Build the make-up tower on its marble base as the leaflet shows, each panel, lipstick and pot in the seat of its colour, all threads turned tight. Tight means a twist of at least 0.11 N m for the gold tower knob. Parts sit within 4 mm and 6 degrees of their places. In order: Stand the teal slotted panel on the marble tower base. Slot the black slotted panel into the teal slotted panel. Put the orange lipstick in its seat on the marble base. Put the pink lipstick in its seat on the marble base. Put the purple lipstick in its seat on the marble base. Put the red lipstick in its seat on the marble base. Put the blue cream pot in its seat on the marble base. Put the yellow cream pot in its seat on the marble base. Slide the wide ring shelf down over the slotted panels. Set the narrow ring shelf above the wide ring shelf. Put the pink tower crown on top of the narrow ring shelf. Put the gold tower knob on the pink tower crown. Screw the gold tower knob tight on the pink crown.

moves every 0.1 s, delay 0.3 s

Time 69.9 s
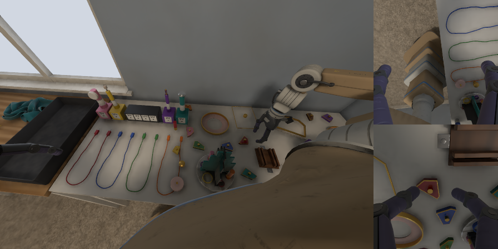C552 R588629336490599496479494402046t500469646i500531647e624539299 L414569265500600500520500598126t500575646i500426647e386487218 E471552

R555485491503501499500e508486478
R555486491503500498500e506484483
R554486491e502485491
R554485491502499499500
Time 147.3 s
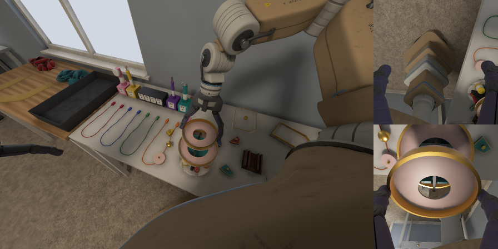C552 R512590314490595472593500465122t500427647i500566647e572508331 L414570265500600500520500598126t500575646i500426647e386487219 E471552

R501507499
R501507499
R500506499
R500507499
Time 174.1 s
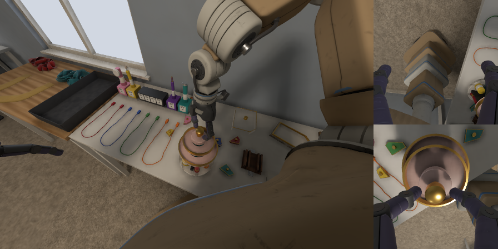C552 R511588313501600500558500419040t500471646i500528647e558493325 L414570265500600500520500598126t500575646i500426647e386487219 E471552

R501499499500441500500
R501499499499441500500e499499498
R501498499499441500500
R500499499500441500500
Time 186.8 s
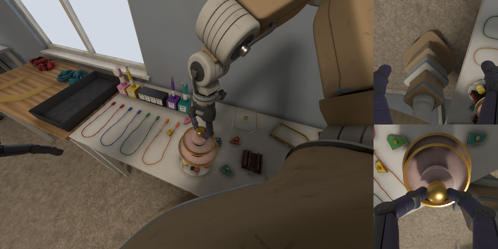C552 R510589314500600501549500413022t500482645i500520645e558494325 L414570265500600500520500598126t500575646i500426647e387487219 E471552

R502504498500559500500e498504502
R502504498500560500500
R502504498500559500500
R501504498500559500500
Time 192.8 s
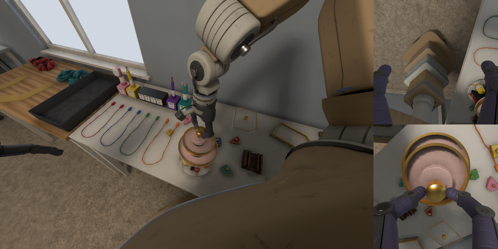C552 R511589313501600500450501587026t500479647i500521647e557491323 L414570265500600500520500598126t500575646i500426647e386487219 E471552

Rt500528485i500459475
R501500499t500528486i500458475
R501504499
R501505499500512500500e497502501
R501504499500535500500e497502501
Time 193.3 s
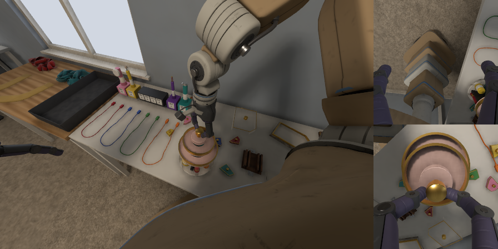C552 R511589313501600500450501587022t500481645i500520646e557491323 L414570265500600500520500598126t500575646i500426647e386487219 E471552

R501504499500552500500e498504503
R501504500500557500500e498506504
R501504500501559500500e498506504
R501504500501560500500e498506504
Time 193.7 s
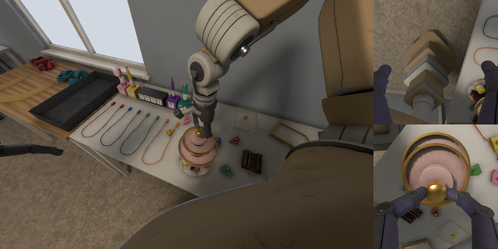C552 R511589314501600500470500595022t500481645i500519646e556491323 L414570265500600500520500598126t500575646i500426647e386487219 E471552

R501504500501560500500e499505504
R501504500501560500500e499505504
R501504500500560500500e499505504
R502504500500560500500e499506504
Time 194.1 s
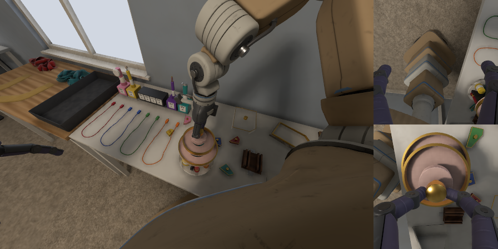C552 R511589314501600500550499587022t500481645i500519646e557492324 L414570265500600500520500598126t500575646i500426647e386487219 E471552

R502504500501559500500e499505503
R502504500501560500500e498505503
R503504500501559500500e498505503
R503504500500559500500e499505503
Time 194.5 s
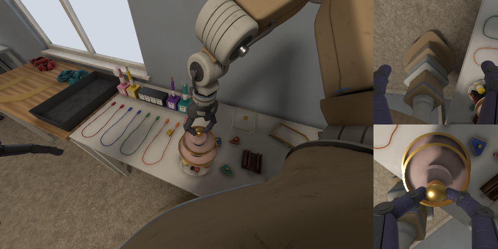C552 R510590313501600499598499521022t500481645i500519646e557493325 L414570265500600500520500598126t500575646i500426647e386487219 E471552

R503504500500559500500
R503504500500559499500
R503504500500559499500
R503504499500559500500e498504502
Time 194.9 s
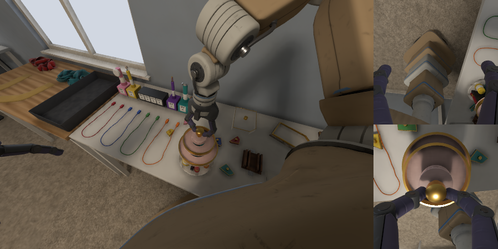C552 R510589313500600500580500440022t500481645i500519646e558494325 L414570265500600500520500598126t500575646i500426647e387487219 E471552

R503504499501560500500
R504504499501559499500
R503504499500559500500
R503504498500559500500e499505503
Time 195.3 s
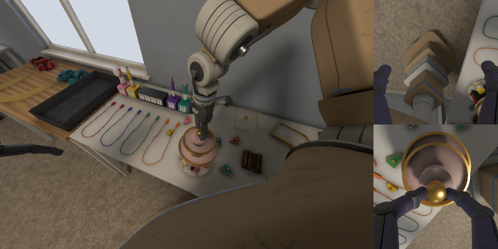C552 R510589314500600500508500400022t500481645i500519646e558495326 L414570265500600500520500598126t500575646i500426647e387487219 E471552

R503504498500558500500e498503502
R502504498500558500500e497504502
R502504498500559500500e497505503
R502504498500560500500
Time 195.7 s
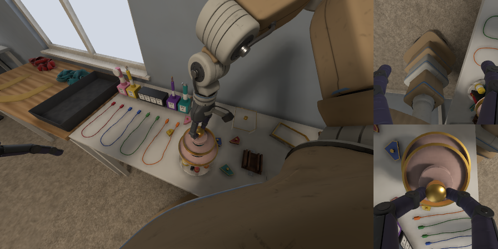C552 R511589314500600501431501428022t500481645i500519646e558496326 L414570265500600500520500598126t500575646i500426647e387487219 E471552

R501504498500559500500
R501504498500559500500
R501504499500546500500
R500504499500524500500e497502501
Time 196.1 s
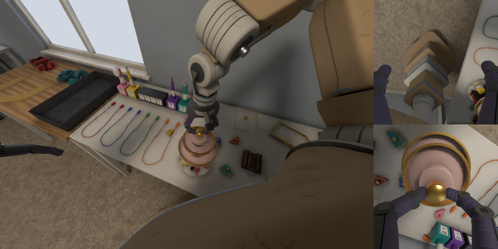C552 R511590314501600501400501503022t500481645i500519646e558496327 L414570265500600500520500598126t500575646i500426647e386487219 E471552

hold
hold
hold
R501502499t500515494i500477491
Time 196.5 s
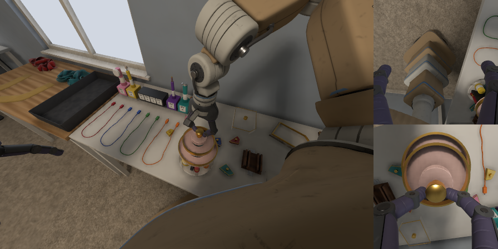C552 R511590314501600500421501561022t500481645i500519646e557497327 L414570265500600500520500598126t500575646i500426647e386487219 E471552

R501500499t500501500i500499500
R501499499t500498500i500502500
R501498499500497500500t500496500i500504500
R501498498500477500500t500493500i500507500
R501498498500455500500t500493500i500508500
R501498499500443500500t500496500i500505500e499498498
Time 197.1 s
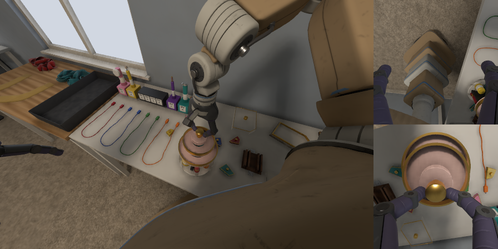C552 R511589313501600500421501561027t500478646i500521646e558497327 L414570265500600500520500598126t500575646i500426647e386487219 E471552

R500499499499442500500i500502500
R500499499499441500500
R501499499499441500500e499498499
R501499499500442500500
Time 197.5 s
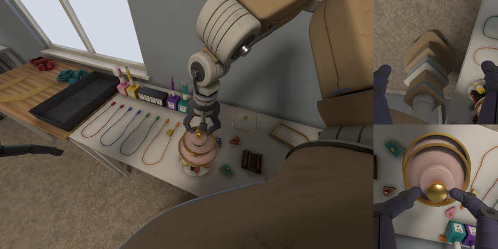C552 R511589313501600501401501514040t500471646i500528646e558496326 L414570265500600500520500598126t500575646i500426647e386487219 E471552

R501499499500442500500
R500499499500441500500e499499499
R500499499500441500500
R501499499500442500500
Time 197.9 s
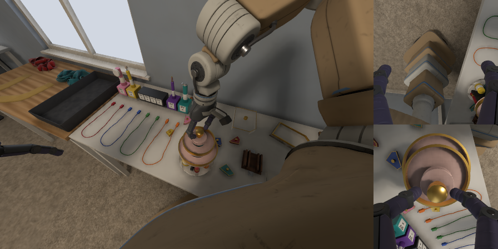C552 R511589313501600500431501427040t500472646i500528646e558495326 L414570265500600500520500598126t500575646i500426647e386487219 E471552

R501499499499442500500e499498499
R501499499499441500500
R500498499500440500500
R501499499500441500500e498498498
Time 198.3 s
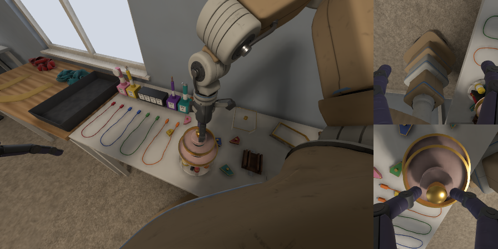C552 R511589313501600500509500400040t500472646i500528646e558495326 L414570265500600500520500598126t500575646i500426647e386487219 E471552

R501499499500441500500
R501499499499440500500
R500499499499442500500
R501499499500442500500e498497498
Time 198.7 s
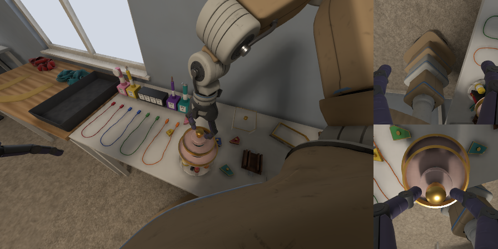C552 R511589313501600500581499441040t500472646i500528646e558494325 L414570265500600500520500598126t500575646i500426647e386487219 E471552

R501499499500442500500
R501498499500442500500
R501499499499442500500e499498499
R501499499499442500500
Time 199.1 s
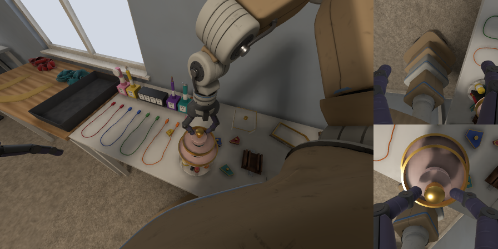C552 R511589313501600500597499522040t500472646i500528646e557493324 L414570265500600500520500598126t500575646i500426647e386487219 E471552

R500499499499444500500
R500499499500465500500
R501499499500486500500
hold
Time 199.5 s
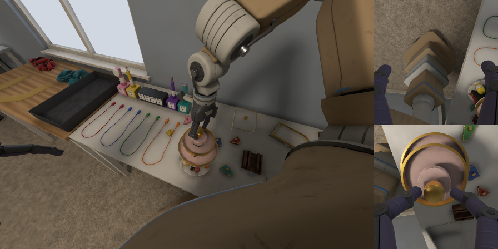C552 R511589313502600500549499587040t500472646i500528646e557492324 L414570265500600500520500598126t500575646i500426647e386487219 E471552

hold
Rt500504500i500496500
hold
Rt500504500i500496500
Rt500504500i500496500
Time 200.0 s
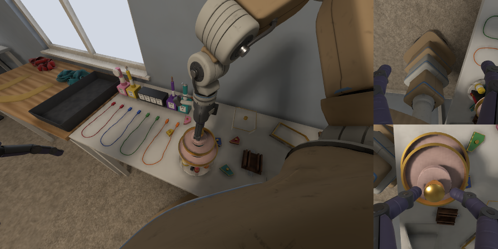C552 R511589313502600500529500596040t500472646i500528646e557492324 L414570265500600500520500598126t500575646i500426647e386487219 E471552

Rt500504500i500496500
Rt500504500i500496500
Rt500499500i500496500
Rt500500501i500499500
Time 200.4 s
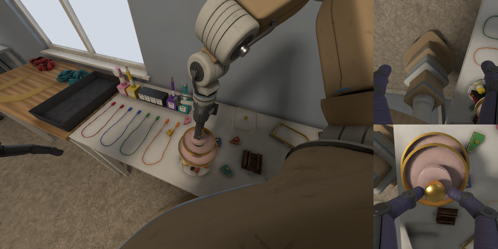C552 R511589313502600500529500596031t500476646i500524646e557492324 L414570265500600500520500598126t500575646i500426647e386487219 E471552

Rt500511496i500484494
Rt500523491i500470486
Rt500530485i500461477
R500502499t500528486
R500504499500503500500t500528486i500461478
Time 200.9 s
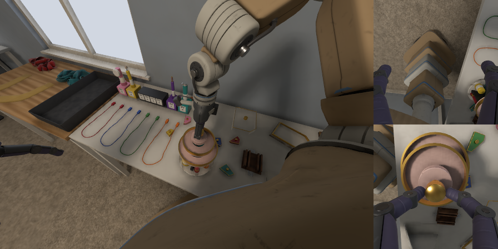C552 R511589313502600500529500596025t500478646i500520646e557492324 L414570265500600500520500598126t500575646i500426647e386487219 E471552

R501504499500523500500
R501504499501544500500e499503502
R501504500501554500500e499503502
R501503500501557500500e499504502
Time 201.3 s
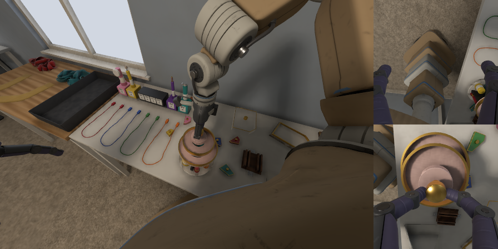C552 R511590313502600500531500595022t500481645i500519645e556492324 L414570265500600500520500598126t500575646i500426647e386487219 E471552

R501504500500558500500
R502504500500559500500
R502503500501558500500e499503503
R502504500501558500500
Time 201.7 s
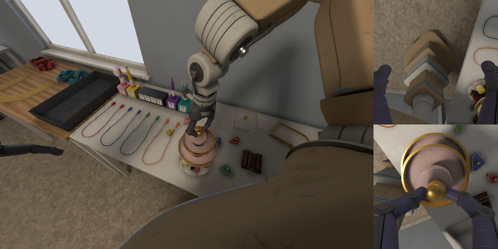C552 R511590314501600500584499554022t500481645i500519645e557493325 L414570265500600500520500598126t500575646i500426647e387487219 E471552

R502504500501557500500
R503504500500558500500e499504502
R503505500500558500500
R503506500501559500500
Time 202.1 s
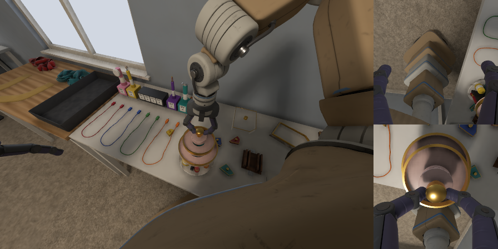C552 R510590313501600500597499474022t500481645i500519645e557494325 L414570265500600500520500598126t500575646i500426647e387487219 E471552

R502507500501559499500
R502507499500558499500e496506504
R502508499500558500500e497506504
R503509499501558500500e497507504
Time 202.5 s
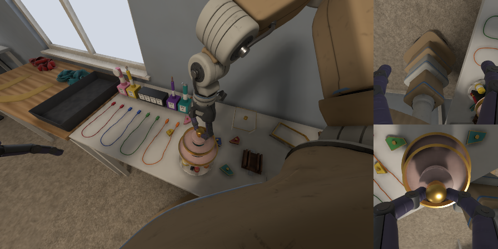C552 R511590314500600500547500412022t500481645i500519645e558495326 L414570265500600500520500598126t500575646i500426647e387487219 E471552

R503509499500558500500e498508505
R503509499500558500500e496508504
R502509500500559500500e496508505
R503509499500559499500e496508505
